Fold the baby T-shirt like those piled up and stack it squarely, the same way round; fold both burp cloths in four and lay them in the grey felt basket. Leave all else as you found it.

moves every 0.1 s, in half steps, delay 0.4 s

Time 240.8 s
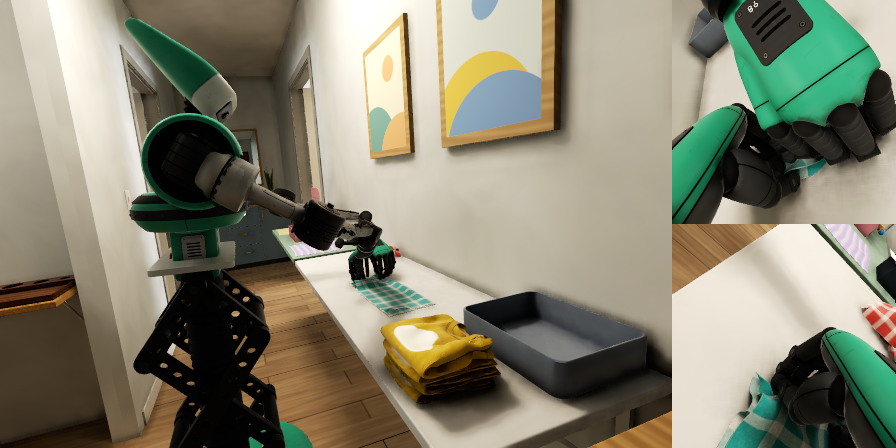C510 R509601530500600500464500593000t515554617i522556623m504554623r488555621l472556609e488532434 L530600540501600498460502592006t515465624i521443625m504445625r488446622l472444610e444528564

R501512498t505518489i498483493r500499500l500499500 L498510506t501488496m500504498
R503512499m501492497r500499500 L498510506t502473490i499511495m501507496
R503510499 Lt505461481i498518491m501512494
Rr500499500 L499510504t505458477i497520490m501513494
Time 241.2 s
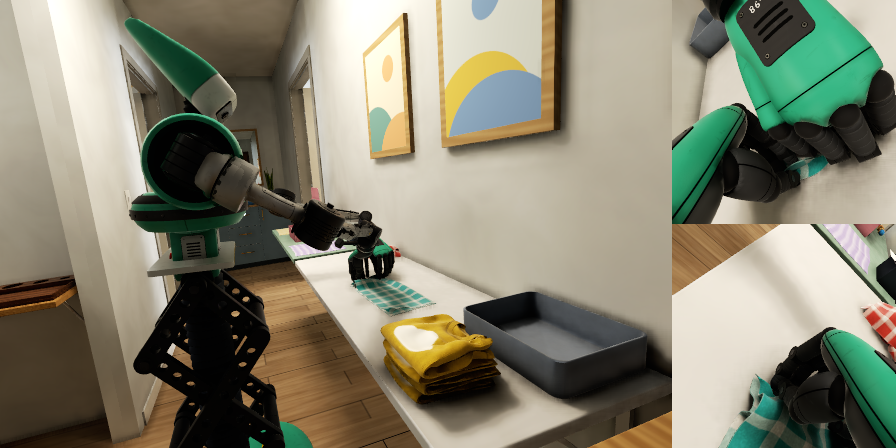C510 R508601530500600500464500593000t515554618i522555624m504553623r488553621l473555609e488532434 L530600540502600498460502592002t515464626i521447626m504448626r488452622l473451610e443528564

Rt505520488i498483492 Lm501512494
Rl500499500 Lt505459477
Rm500492496r500499500 Li497522489
R501506498t503514492i495492496r500499500l500499500 Lm502510494
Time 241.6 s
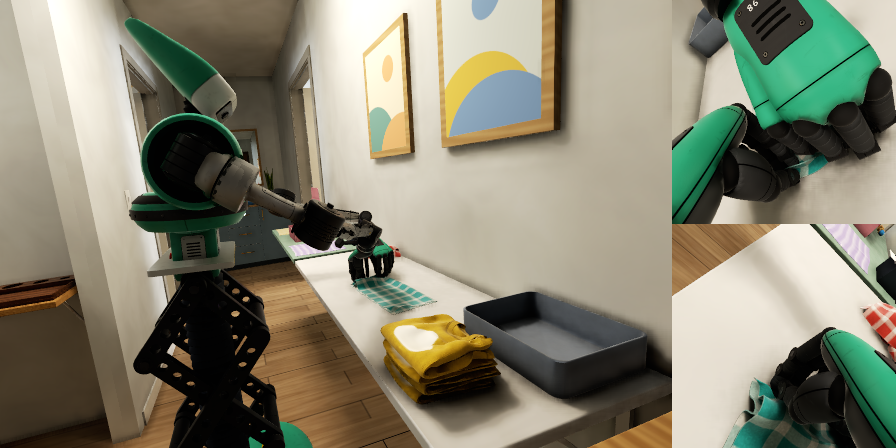C510 R508601530500600500464500593000t515554618i522554624m504553624r488552622l473554609e488532434 L530600540502600498460502592000t515462625i522449625m504449625r488453622l473451610e443528564

Rt502510494i495495498l500499500 Lm502511494
R502500501500500500500i496494497 L502500501500500500500
Ri498490496m501495498r500500501
Ri499489495 Lt505460478i497523489
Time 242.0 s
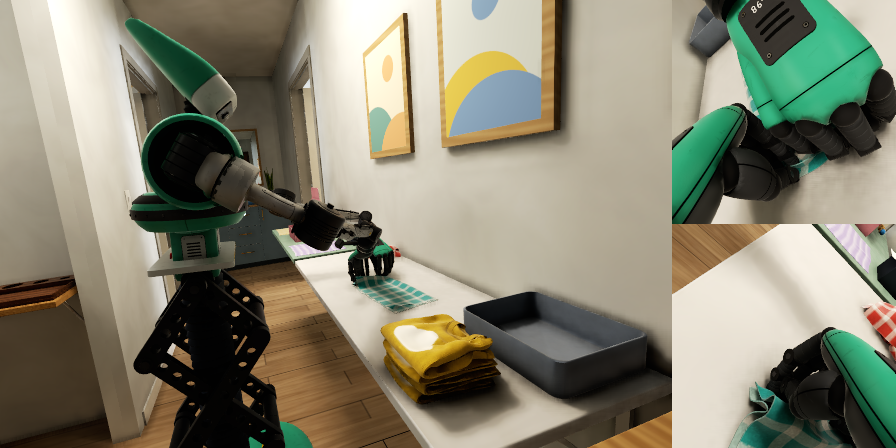C510 R508601530500600499464501593000t517562614i524545620m505550623r488550621l473553609e488532434 L530600540501600498460502592000t516461625i522449626m503451625r488453622l473451610e443528564

Rt505509494
Rl500499500
Rt504509494i498490495 Li497524488m503510495
R498494499t503498501i498497498m500501500r499506501l499505501
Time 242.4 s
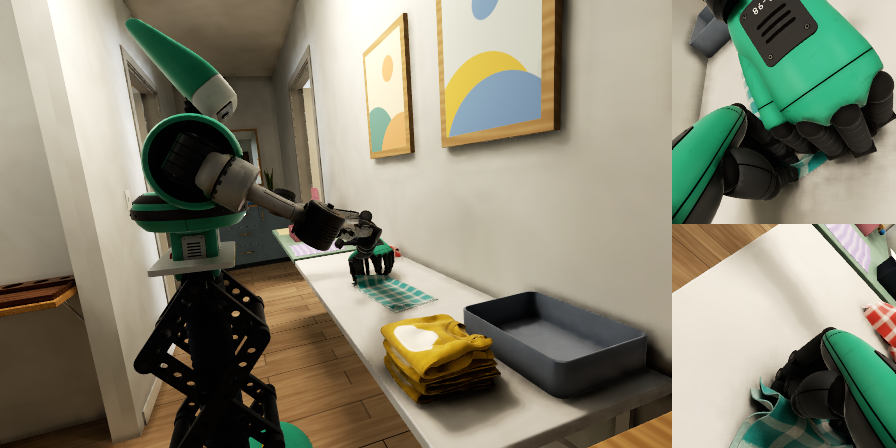C510 R509601530501600500464501593000t513564613i521547622m504550623r488550621l473552609e488532434 L530600540501600498460502592000t516459625i522448626m502452624r488453622l473451610e443528564

R497488501t502476508i500513502m500509501r500511500l499511501 Lt505460478i497525488
R497484501t500461511i501519503m500520503r500523501l500519500
R497482501t500461511m499519502r500517500l500514500
R499482502t500462512i501519505r500509499
R499484502t501465510i501520505m501511501r500503499l501506499 Lt505460477
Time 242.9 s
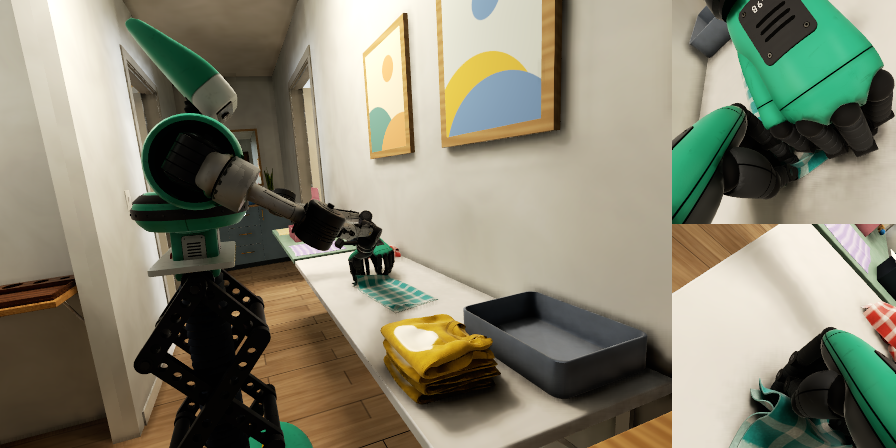C510 R508601530501600499464501593000t513564613i520547622m503550623r488550622l472552609e488532434 L530600540502600498460502592000t516459625i522448626m502452625r488453622l473451610e443528564

R498484499t502487502i500510501 Lm503511494
R496486499m501502501r500501500
R497486497l500501500
R499486496500502500500t501500500
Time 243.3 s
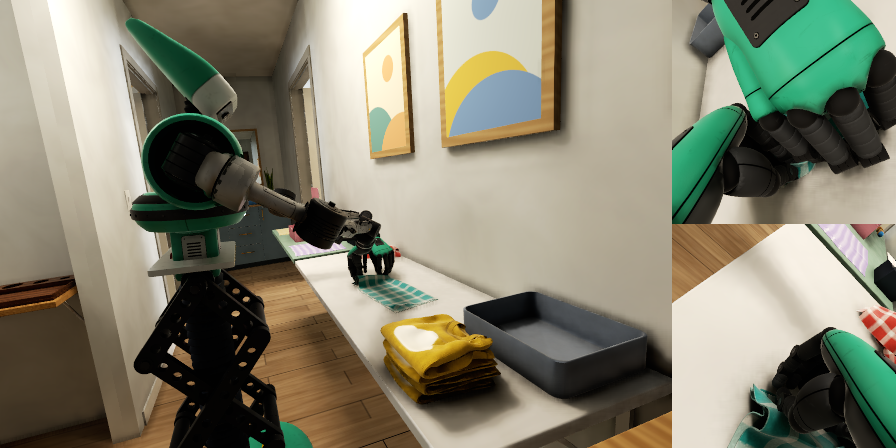C510 R508597530501600499464501593015t513535622i521562624m503568625r487571622l472570610e489531433 L530600540502600498460502592000t516458625i522447626m502452625r488453622l473451610e443528564

R499486496
R497486495499502502500
R499486491499504502500
R499486489
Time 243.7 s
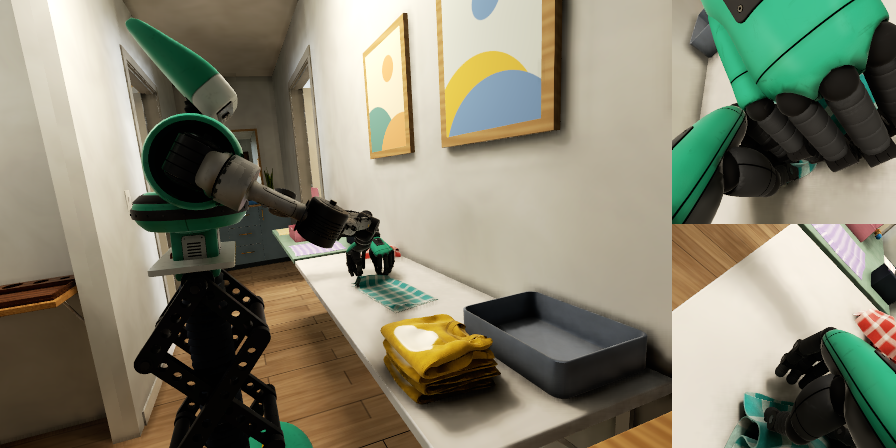C510 R507594530501600499464501593034t514522624i521571625m504572625r487572621l473574609e490530432 L530600540502600498460502592000t516458625i522447626m504451625r488453622l473451610e443528564

R499486489502504501500
R499486489502506501500
R498488487500506500500
R498488487500504500500
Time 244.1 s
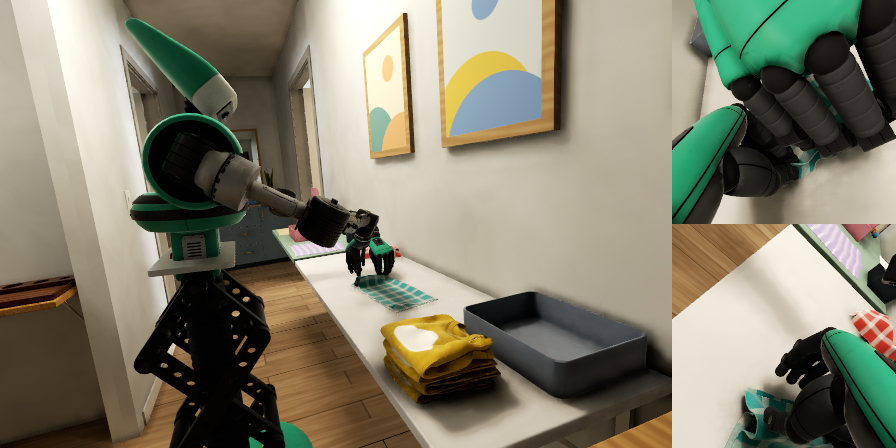C510 R507591529500600499466501594034t515522624i521572625m504572626r487572621l472574609e491530429 L530600540502600498460502592000t516458625i522447626m504451625r488453622l473451610e443528564

hold
R501496498
hold
R500500500
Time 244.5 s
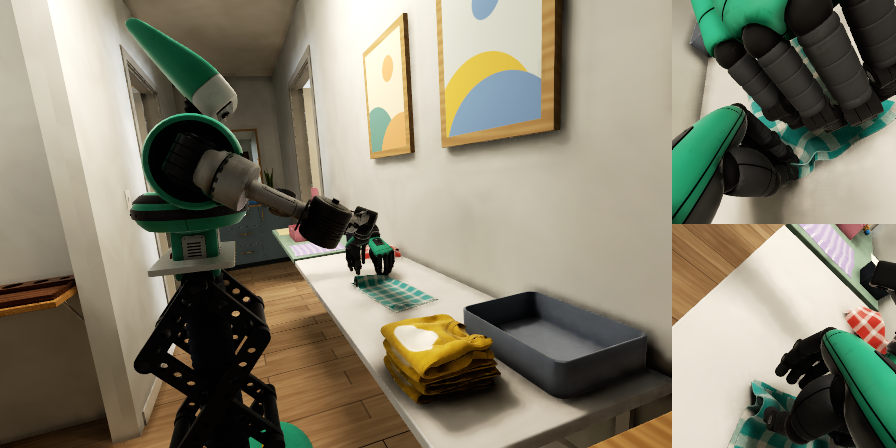C510 R507588526500600500470500595034t515522624i521572625m504572626r487572621l472574609e492529425 L530600540502600498460502592000t516458625i522447626m504451625r488453622l473451610e443528564

Rt500502500i500498500m500497500r500498500l500497500
R504504501t500504500m500498500r500497500
R508508501499498502500t501516496i499492498m500495498
R512514502499494502500t500501500i500499500m500499500l500499500
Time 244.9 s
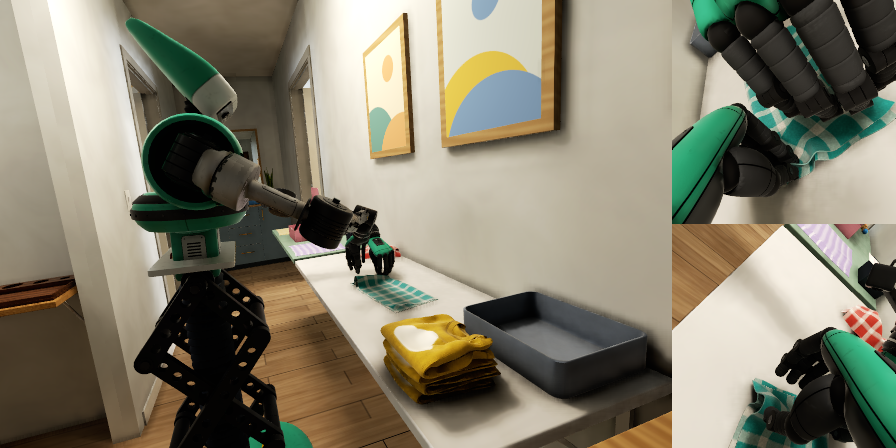C510 R507587525500600500471500596034t515522624i521572625m504572626r487572621l472574609e493529423 L530600540502600498460502592000t516458625i522447626m504451625r488453622l473451610e443528564

R514520502500494500500t501510498i500494499m500496499
R510522501500496500500t499493502i500502501m500501501
R506522500500498500500
R502522501i500503501
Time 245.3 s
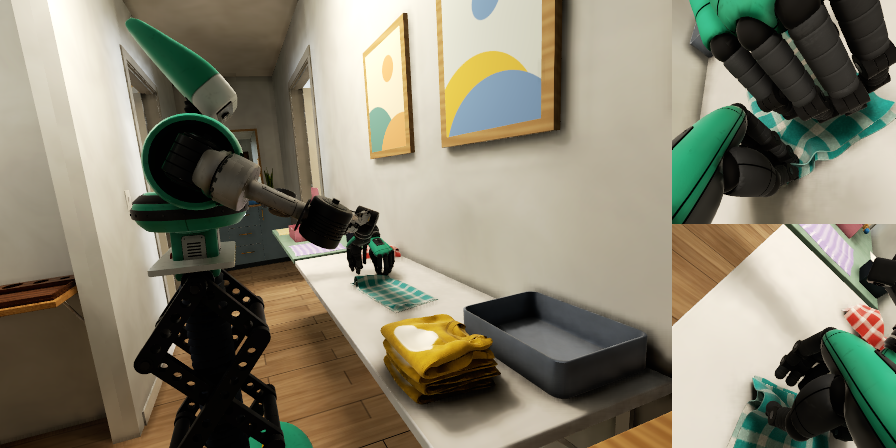C510 R508588525499600500470500595020t516532623i521566624m504568625r487569621l472571609e492529424 L530600540502600498460502592000t516458625i522447626m504451625r488453622l473451610e443528564

R502524501
R503526499
R500524500
R500520500
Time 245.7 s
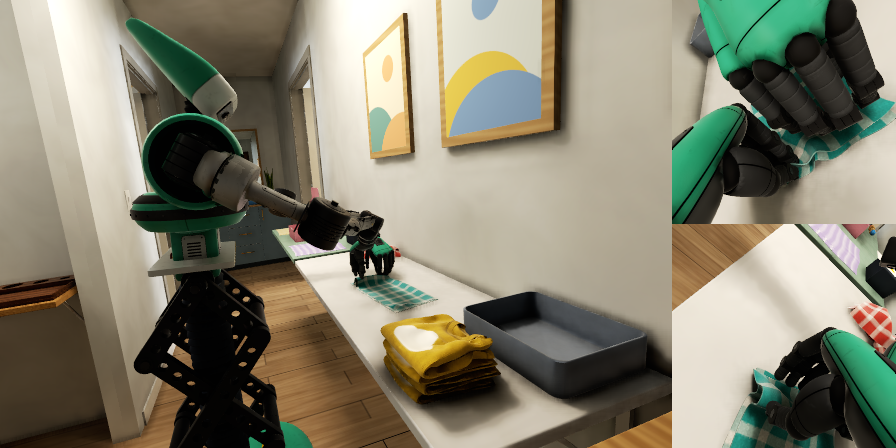C510 R510593525499600500467500594026t515527624i521568625m504568625r487569621l472571609e491530427 L530600540502600498460502592000t516458625i522447626m504451625r488453622l473451610e443528564

R500514500
R500508500
hold
hold
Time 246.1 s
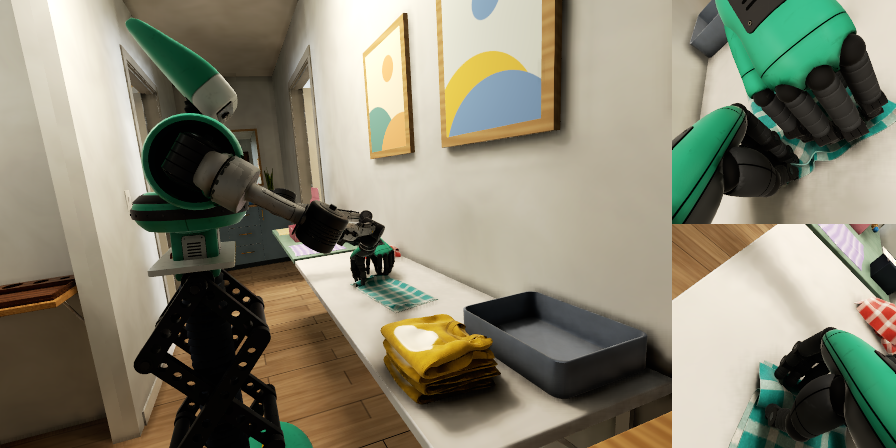C510 R510599525499600500467500594027t515526624i521568625m504568625r487569621l472571609e490532428 L530600540502600498460502592000t516458625i522447626m504451625r488453622l473451610e443528564

hold
R500502500
hold
R500504500i500501500
hold
Rt501500500
hold
